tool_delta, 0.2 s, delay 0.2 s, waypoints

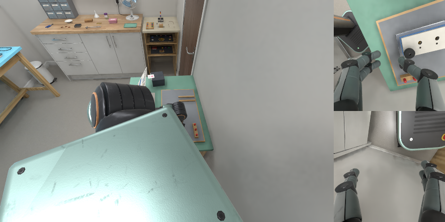R 236 1057 -249, 5 100 -1, -41 3 91, 126, tips 0 -75 146, 12 74 147, -12 74 147. L 56 718 356, 0 100 1, 30 -1 95, 36, tips 0 27 145, 12 -26 147, -12 -26 146. Base. Head 65 54. Camera 1683, 0 80 60, 100 0 0

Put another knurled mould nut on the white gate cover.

R494508499501501499500 L501513506501500500501t500500500i500499500m500500500 B501500502 E499500
